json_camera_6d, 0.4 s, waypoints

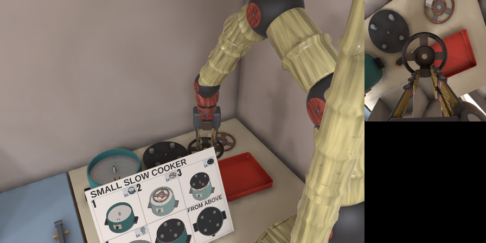R 87 105 1213, 3 81 59, 100 -1 -4, 31. Base. Camera 976, -4 -80 -59
{"arm": {"position": [0.087, 0.105, 1.213], "rotation": [0.027, -0.593, 0.805, 0.999, -0.009, -0.040], "gripper": 0.031}, "base": [0.000, 0.000, 0.000]}

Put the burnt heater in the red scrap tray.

{"arm": {"position": [0.204, 0.171, 1.235], "rotation": [0.157, -0.592, 0.791, 0.987, 0.063, -0.149], "gripper": 0.000}, "base": [0.000, 0.000, 0.000]}
